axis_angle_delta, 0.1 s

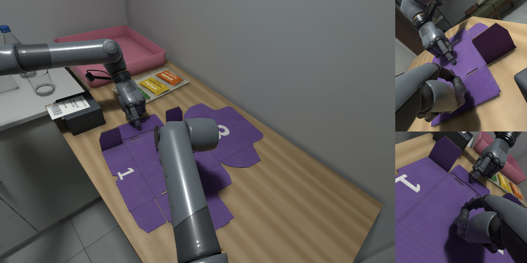R 523 27 12, -1 -2 -100, 21 98 -2, 0, tips 36 77 95, 30 113 119, 6 40 65, -13 38 59. L 543 256 15, -2 -13 -99, 3 99 -13, 0, tips 35 -77 94, 28 -92 125, 6 -40 65, -13 -37 59. Base. Camera 258 -290 551, 54 46 -70, 70 -71 8

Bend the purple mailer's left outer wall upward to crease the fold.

right position: 0.0 0.0 -0.7; rotation: -0.98 0.19 -0.07 1.8; gripper: 0.1; index: -0.1 -0.6 0.3; middle: 0.0 0.0 0.0; ring: 0.0 0.0 0.0
left position: 0.1 -0.3 0.1; rotation: -1.00 0.06 0.06 8.5; thumb: 0.0 0.0 0.1; index: 0.0 0.2 0.0; middle: 0.0 0.0 0.0; ring: 0.0 -0.1 0.0
base: 0.0 0.0 0.0
